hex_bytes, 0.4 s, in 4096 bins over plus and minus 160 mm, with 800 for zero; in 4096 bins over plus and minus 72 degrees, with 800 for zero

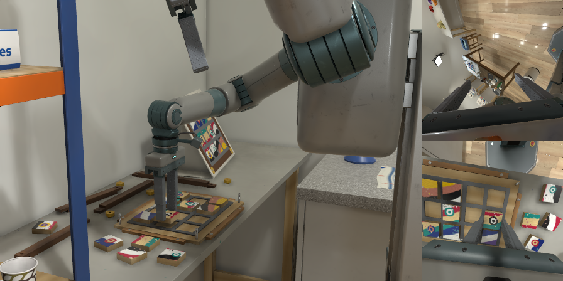R -113 494 1275, 0 100 0, -41 0 -91, 49. L -31 20 775, 23 64 -74, 20 71 67, 128. Base. Camera 539, 0 23 97, 100 -1 0

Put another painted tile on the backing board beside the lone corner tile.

7F0801898800800800B24800800800800800800000800800800
